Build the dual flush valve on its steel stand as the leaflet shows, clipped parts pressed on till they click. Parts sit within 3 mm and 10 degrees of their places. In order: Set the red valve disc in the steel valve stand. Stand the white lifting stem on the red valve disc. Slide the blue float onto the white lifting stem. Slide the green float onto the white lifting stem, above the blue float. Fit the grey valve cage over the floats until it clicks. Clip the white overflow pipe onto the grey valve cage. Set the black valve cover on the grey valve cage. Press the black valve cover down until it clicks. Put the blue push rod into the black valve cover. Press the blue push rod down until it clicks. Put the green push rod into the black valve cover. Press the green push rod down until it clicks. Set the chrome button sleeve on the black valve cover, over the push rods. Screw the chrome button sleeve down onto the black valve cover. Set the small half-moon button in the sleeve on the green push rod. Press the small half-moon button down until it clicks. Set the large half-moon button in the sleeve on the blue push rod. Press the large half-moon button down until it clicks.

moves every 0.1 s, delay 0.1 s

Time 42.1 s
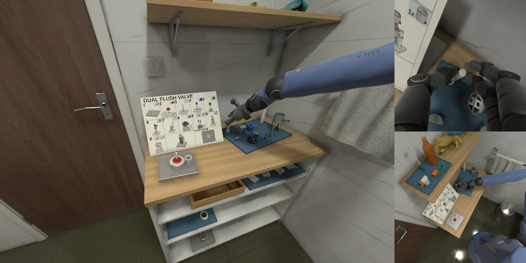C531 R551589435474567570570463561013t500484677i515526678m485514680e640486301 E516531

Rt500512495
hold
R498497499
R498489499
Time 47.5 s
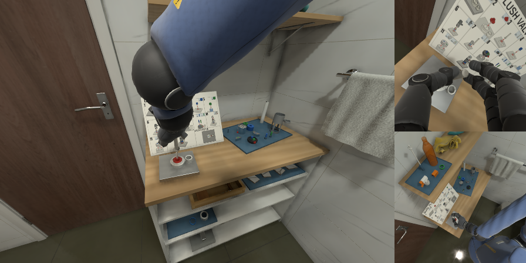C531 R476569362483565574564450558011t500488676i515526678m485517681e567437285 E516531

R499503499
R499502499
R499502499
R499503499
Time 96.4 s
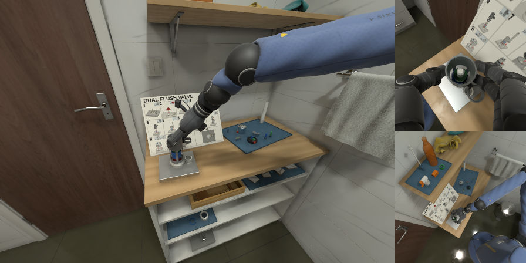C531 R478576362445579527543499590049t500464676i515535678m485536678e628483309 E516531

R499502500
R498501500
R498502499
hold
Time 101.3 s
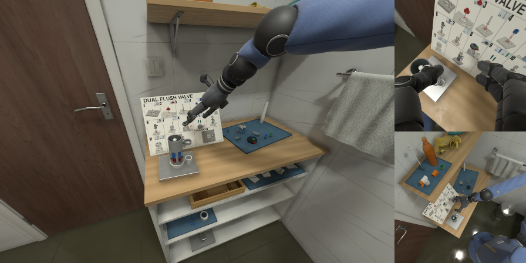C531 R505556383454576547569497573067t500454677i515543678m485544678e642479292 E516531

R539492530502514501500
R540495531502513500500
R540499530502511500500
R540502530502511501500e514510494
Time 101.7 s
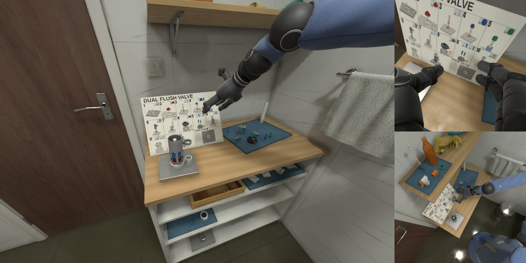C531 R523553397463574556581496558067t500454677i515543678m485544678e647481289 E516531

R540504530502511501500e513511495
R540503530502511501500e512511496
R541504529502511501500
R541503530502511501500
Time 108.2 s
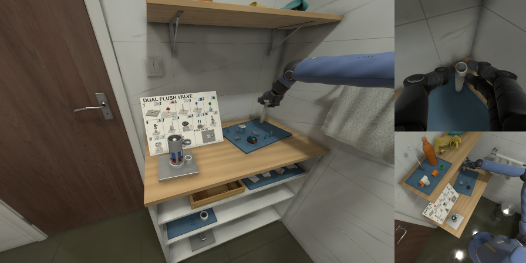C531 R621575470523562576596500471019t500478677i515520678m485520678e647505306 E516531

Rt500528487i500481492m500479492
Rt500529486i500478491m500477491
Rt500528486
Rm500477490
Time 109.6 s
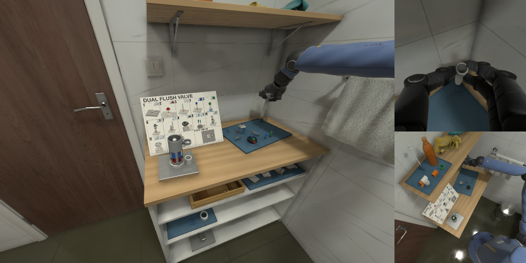C531 R620562469522562576596500473013t500482675i515519677m485517677e646499304 E516531

R471484479499488500500e510492484
R462487474499485500500
R458489471499483500500
R456488471499482500500
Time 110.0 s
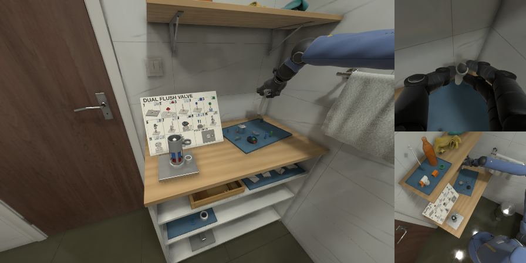C531 R607556460508563578599499490013t500482675i515519677m485517677e651495296 E516531

R455489470498481500500
R456489470498481500500
R455489470498482500500
R456490469498483501500e507498489
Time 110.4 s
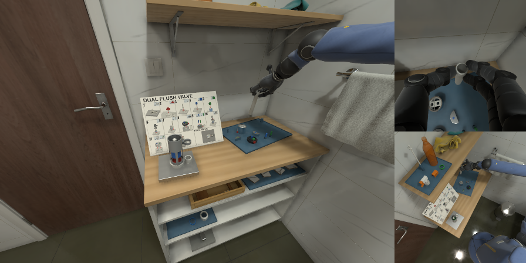C531 R588552448488564576599499516013t500482675i515519677m485517677e656494289 E516531

R455491469498484501500
R456492468498485500500
R457493468499485500500
R457493468499485500500
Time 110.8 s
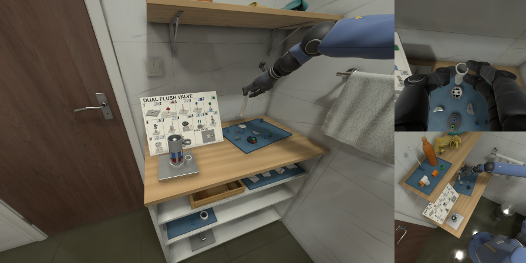C531 R569549434472566570593499538013t500482675i515519677m485517677e657492285 E516531

R457493468498486500500
R455493467498486500500e499496498
R455493468499485500500e499496499
R456493468499485500500e498498501
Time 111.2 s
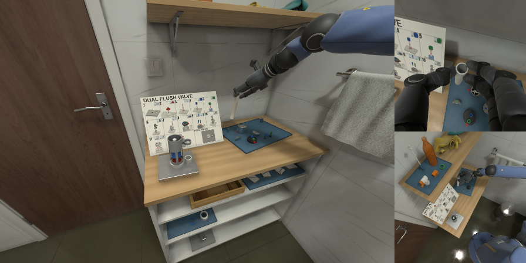C531 R550546421459567562583499556013t500482675i515519677m485517677e657490284 E516531

R456494468499486500500
R456494468498486500500i500477490
R456493467498486500500
R457493468499486500500
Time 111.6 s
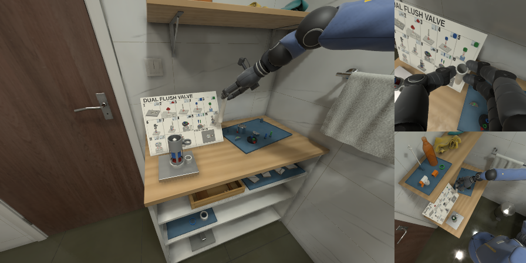C531 R532544407448568552570500571013t500482675i515519677m485517677e655488285 E516531

R456493468499486500500e492495506
R456493468499485499500
R455493468499485499500
R456493468499486500500
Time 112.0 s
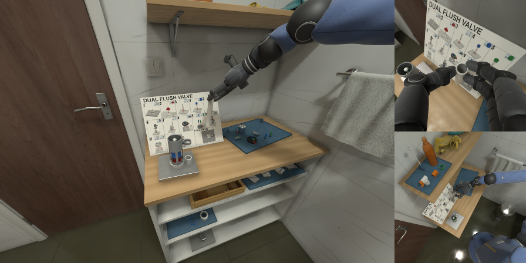C531 R513541393439569539554499584013t500482675i515519677m485517677e650484289 E516531

R457493469499486500500
R459492470499486500500
R462493473499488499500e485493510
R472496479500491499500
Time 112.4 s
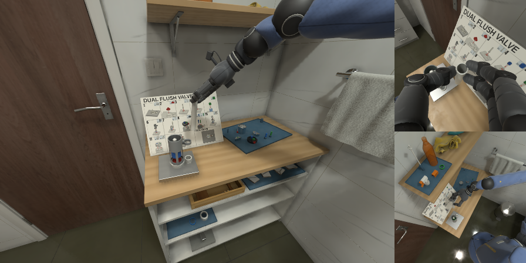C531 R496539380433570526536500593013t500482675i515519677m485517677e643481293 E516531

R483504487500494500500
R492507494t500526487i500476489m500481492
hold
R498500499
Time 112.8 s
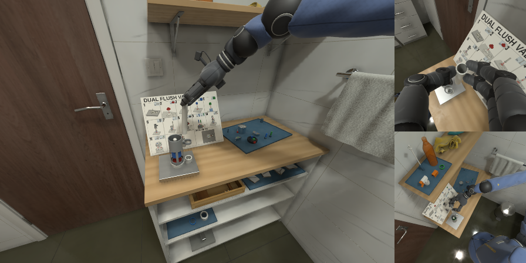C531 R489540375432570521530500595013t500482675i515519677m485517677e641481295 E516531

hold
hold
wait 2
R499500500
hold
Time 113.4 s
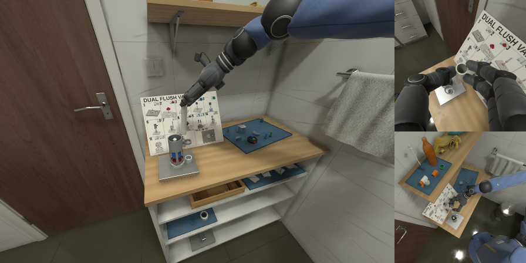C531 R489540375432570521530500595013t500482675i515519677m485517677e641482296 E516531

hold
hold
R499499493500500499500
R500499488501500497500
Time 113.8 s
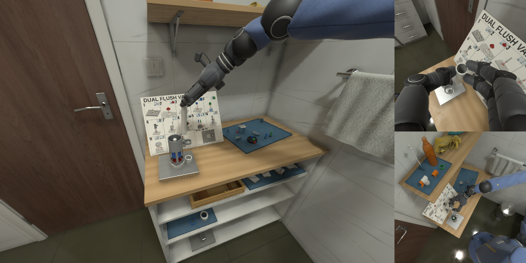C531 R489541374432570521530500595013t500482675i515519677m485517677e642481295 E516531

R501498485501500497500
R501499485501500497500
R501499486501500497500
R500499487501500497500
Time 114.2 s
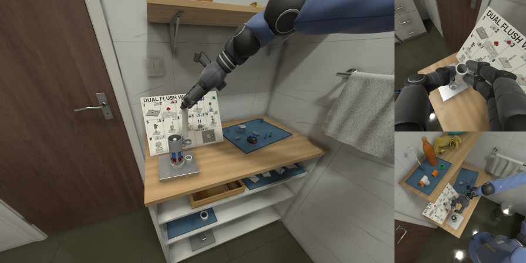C531 R490540369435573522530497595013t500482675i515519677m485517677e642478292 E516531

R500499487
R500499488500500498500
R500499492
hold
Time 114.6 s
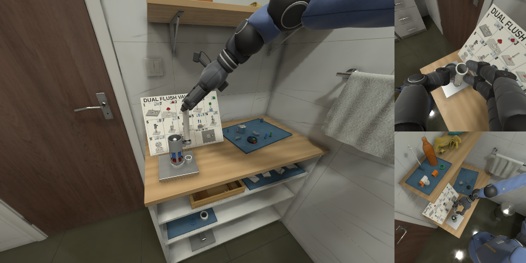C531 R491540364437574523530496595013t500482675i515519677m485517677e642477290 E516531

hold
hold
R499500499t500527486i500479491m500479491
R499502499
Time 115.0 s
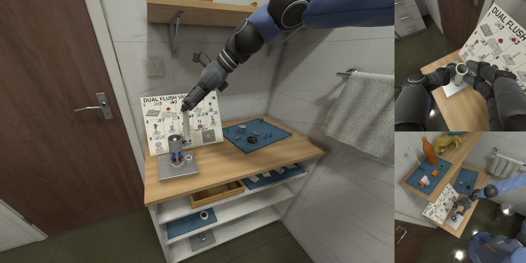C531 R491541364437574523530496595013t500482675i515519677m485516677e642477290 E516531

R499503500
R499503500
R499503499
R499503499
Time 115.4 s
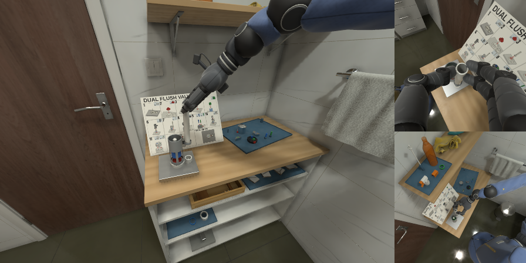C531 R491542364437574523530496595013t500482675i515519677m485516677e642477290 E516531

R499503499
R499503499
R499503500
R498504500
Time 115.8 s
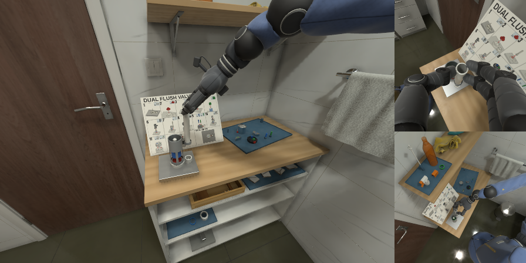C531 R491544364437574523530496595013t500482675i515519677m485516677e643478291 E516531

R498505499
R499505499
R499504499
R499505499500500499500
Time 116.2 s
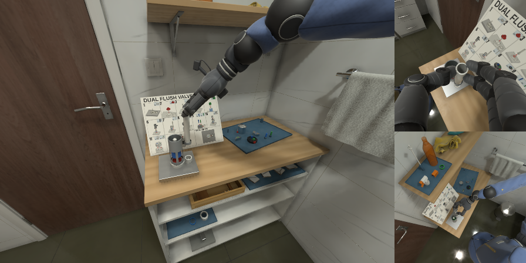C531 R491546364437574523530496595013t500482675i515519677m485517677e643479292 E516531

R499505499
R498505500
R499505500
R499505499
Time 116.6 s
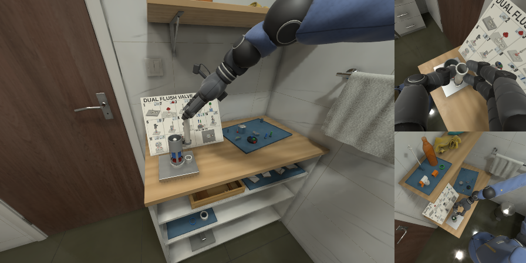C531 R491549364438575522530496595013t500482675i515519677m485517677e643480293 E516531

R499504499
R499504499
R498505499
R498505500
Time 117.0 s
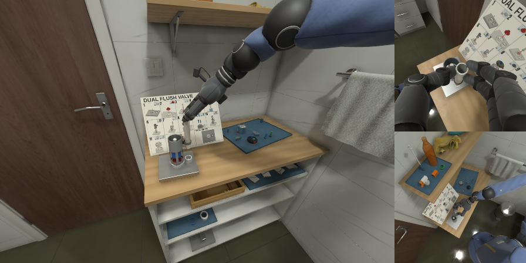C531 R491552364438575523530496595013t500482675i515519677m485517677e643481293 E516531

R499505500
R499504499
R499504499
R499504499
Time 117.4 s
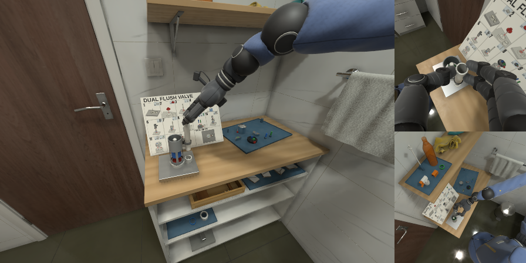C531 R491554364438575523530496595013t500482675i515519677m485517677e643482294 E516531

R499505500
R499505500
R498505499
R498504499
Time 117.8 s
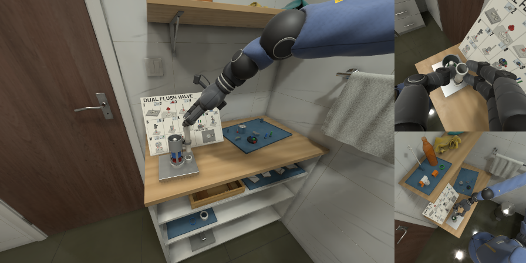C531 R491557364438575523530496595013t500482675i515519677m485517677e643484295 E516531

R499504499
R499505499
R499505499
R499505499
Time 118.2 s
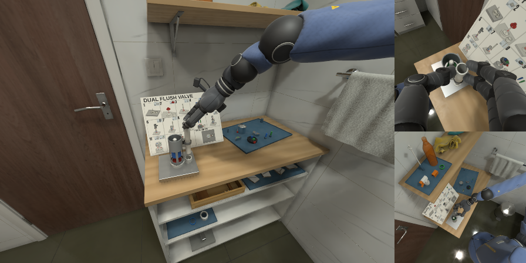C531 R491559364438575523530496595013t500482675i515519677m485517677e644485296 E516531

R499505500
R498505500
R498505499
R499504499
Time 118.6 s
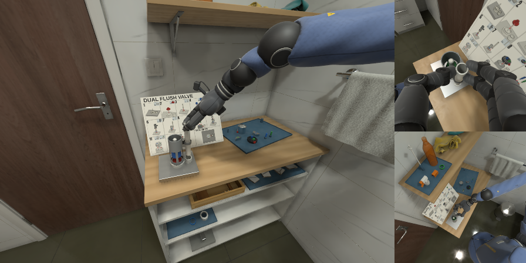C531 R491562364438575523530496595013t500482675i515519677m485517677e644486297 E516531

R499504499
R499504500
R499505500
R499505500
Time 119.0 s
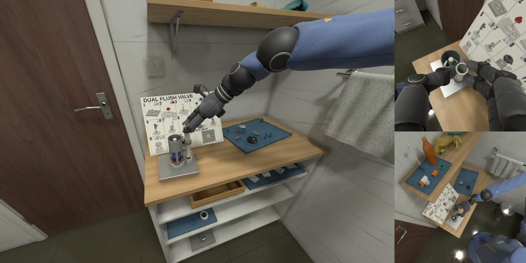C531 R491564365438575523530496595013t500482675i515519677m485517677e644487298 E516531

R499505499
R499504499
R499503499
R498503499
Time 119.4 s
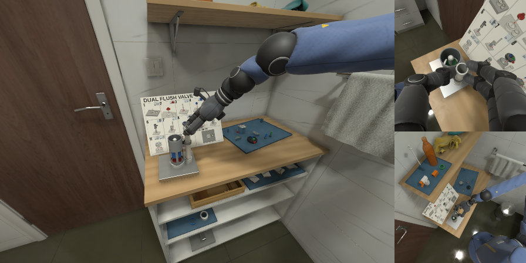C531 R491566365438575523530496595013t500482675i515519677m485516677e644488299 E516531

R498502499
R499502499
R499503499
R499504499
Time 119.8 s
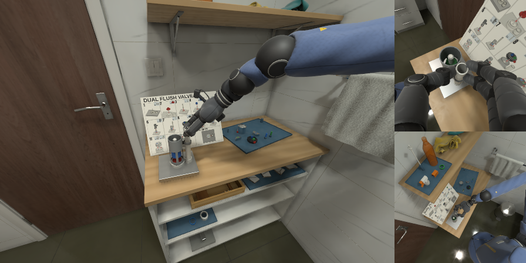C531 R491568365438575523530496595013t500482675i515519677m485517677e644489299 E516531

R498504500
R499504500
R499505499
R499505499
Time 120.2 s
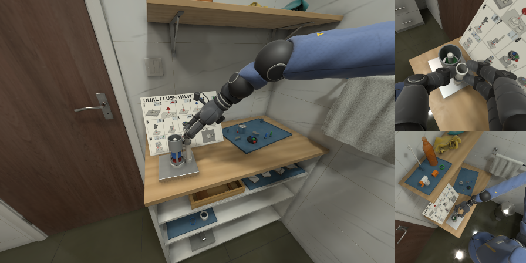C531 R491570365438575523530496595013t500482675i515519677m485516677e644490300 E516531

R499503499
R499501499
R498499499
R498499500
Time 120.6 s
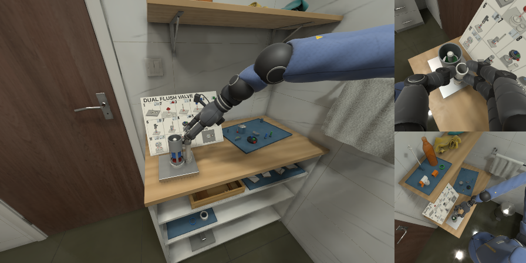C531 R491571365438575523530496595013t500482675i515520677m485517677e644491300 E516531

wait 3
R499500499
R499503499
R499505499
R498508500
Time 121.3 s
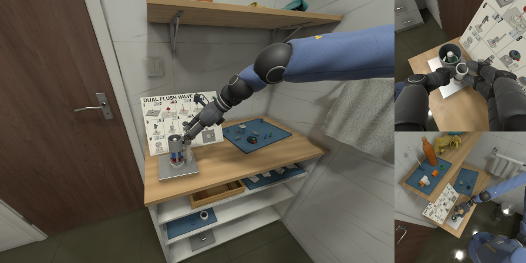C531 R491571365437575523530496595013t500483675i515520677m485517677e644491301 E516531

R498509500
hold
hold
R498504500t500516493i500486495m500487495
R499500500t500503499i500498499m500498499
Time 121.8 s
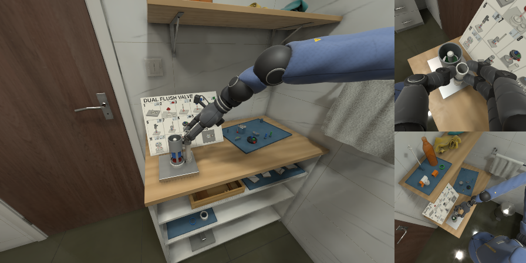C531 R491572365437574523530496595013t500483675i515520677m485517677e644492301 E516531

R498499500t500499500i500501500m500501500
Rt500498500i500503500m500503500
Rt500497500i500504500m500504500
Rt500495500i500506500m500507500
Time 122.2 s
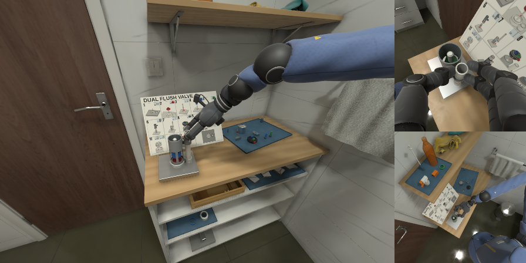C531 R491571365438575523530496595018t500480675i515522677m485519677e644491301 E516531

Rt500493501m500508501
R499499499t500494501i500503501m500506501
hold
hold
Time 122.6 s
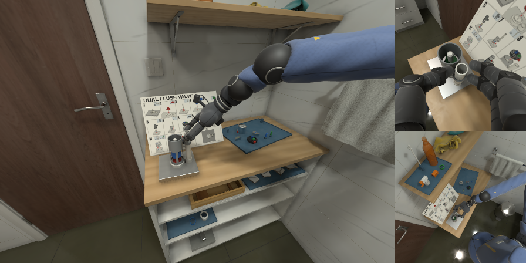C531 R491571365438575523530496595031t500473676i515527678m485526678e644491301 E516531

hold
hold
R499488499t500491500i500508499m500509500
R499475499t500483500i500517499m500517500
R499469500500503500500t500483500i500517500m500517500
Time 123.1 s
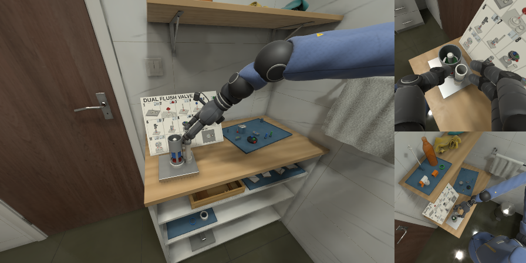C531 R491566364437575523530496595046t500465677i515533678m485533678e644489299 E516531

R499470500500506499500e497482488
R500478501500511499500e495481489
R500487501501515499500e493482491
R500493501501517498500
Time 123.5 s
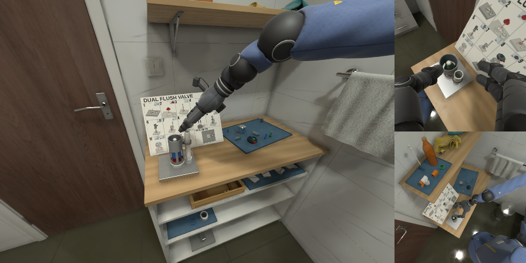C531 R492557366442575532544496590068t500454676i515545678m485544678e642481295 E516531

R500493501500518498500
R502493502500519498500
R506494503500519498500
R515497506500519498500
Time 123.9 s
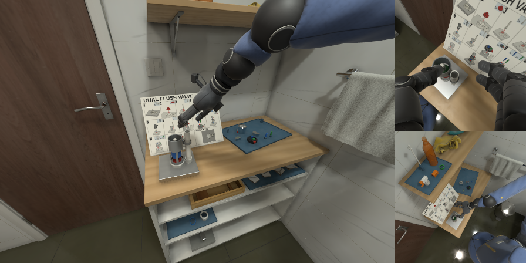C531 R494555367455576546567495574068t500454676i515545678m485545678e635472293 E516531

R524500510500519498500e494486490
R534502515500518498500e500490488
R541504517500518498500e504494489
R544505518499519498500e505496491
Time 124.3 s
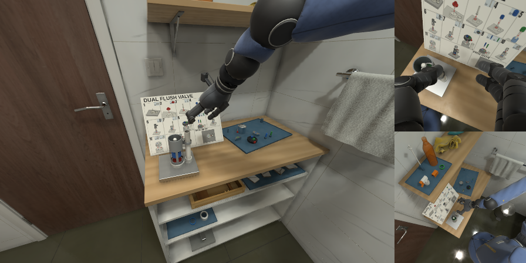C531 R509556373470577556584494554068t500454676i515545678m485545678e634467288 E516531

R544506518499519498500e503497493
R544506519499519498500e501497495
R543505519499519497500
R543505518499519497500
